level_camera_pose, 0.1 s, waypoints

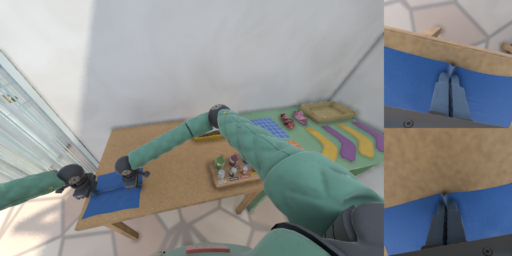R -308 741 322, -1 100 0, 20 0 -98, 2. L -527 741 278, 0 100 0, -19 0 98, 2. Base. Head -12 42. Camera 754, 0 67 74, 100 -1 0
R423685330499600500520500402002 L368685319500600500481500598002 B500500500 E500500

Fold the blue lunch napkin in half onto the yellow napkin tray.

R423678330499600500519500402002 L368678319501600501480499598000 E498500
